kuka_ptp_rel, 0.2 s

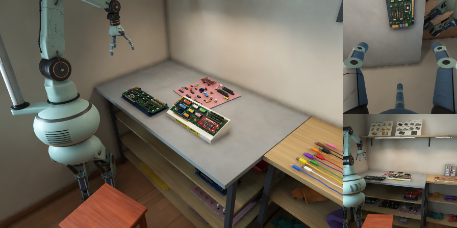R joints 43 8 107 6 60 -136, 310 -287 288, 0 0 -100, 0 100 0, 142, tips 0 -82 147, 71 41 147, -71 41 147. Torso joints 281. Base. Camera -1258 -535 805, 83 -2 -55, -7 -100 -6

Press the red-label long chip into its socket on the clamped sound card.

PTP_REL {A1 0.05, A2 0.07, A3 -0.07, A4 0.02, A5 0.02, A6 -0.06}
SET_base({forward 2.5, left -4.2, turn_left 0.00})
